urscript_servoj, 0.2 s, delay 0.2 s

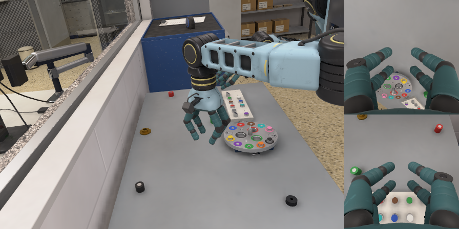R joints -34 28 12 143 18 -62 108, 415 -300 105, 74 0 -67, 0 -100 -1, 21, tips 19 -19 131, 19 18 131, -19 18 131, -19 -19 131. L joints 86 38 -90 92 -94 88 21, 506 153 145, 0 1 -100, 84 -54 0, 30, tips 18 23 131, 19 -23 131, -19 -22 131, -19 23 131. Torso joints 657. Base. Camera 540 767 531, 7 -88 -46, -99 -2 -11
servoj([-0.5882, 0.4887, 0.2040, 2.5036, 0.3058, -1.0816, 1.8881]) # right
rq_move(208) # right
set_thumb([0.019, -0.019, 0.131]) # right
set_index([0.019, 0.018, 0.131]) # right
set_middle([-0.019, 0.018, 0.131]) # right
set_ring([-0.019, -0.019, 0.131]) # right
servoj([1.5036, 0.6564, -1.5697, 1.6035, -1.6360, 1.5397, 0.3724]) # left
rq_move(187) # left
set_thumb([0.018, 0.023, 0.131]) # left
set_index([0.019, -0.023, 0.131]) # left
set_middle([-0.019, -0.022, 0.131]) # left
set_ring([-0.019, 0.023, 0.131]) # left
set_torso([0.657])
set_base([0.000, 0.000, 0.0000])

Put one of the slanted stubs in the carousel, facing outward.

servoj([-0.5800, 0.3521, 0.2205, 2.4525, 0.1094, -1.2351, 2.0449]) # right
set_thumb([0.019, -0.018, 0.131]) # right
set_ring([-0.019, -0.019, 0.132]) # right
set_index([0.019, -0.024, 0.131]) # left
set_middle([-0.019, -0.023, 0.131]) # left
set_ring([-0.019, 0.024, 0.131]) # left
set_base([0.000, 0.000, -0.0001])
